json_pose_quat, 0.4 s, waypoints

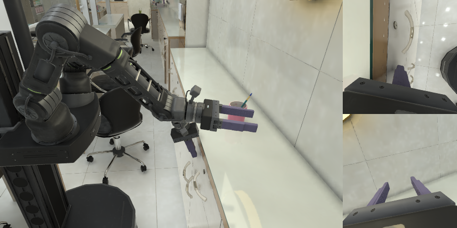R 708 -335 424, 96 -26 -6, -26 -97 0, 71. L 596 -101 114, 36 -6 -93, -92 16 -37, 0. Camera 423 -900 779, 8 87 -50, 100 -9 0
{"right": {"position": [0.708, -0.335, 0.424], "rotation": [0.091, 0.722, -0.095, 0.679], "gripper": 0.071}, "left": {"position": [0.596, -0.101, 0.114], "rotation": [0.121, -0.632, 0.752, -0.144], "gripper": 0.000}}

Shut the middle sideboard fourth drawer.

{"right": {"position": [0.707, -0.335, 0.425]}, "left": {"position": [0.549, -0.101, 0.155], "rotation": [0.124, -0.632, 0.751, -0.146], "gripper": 0.038}}
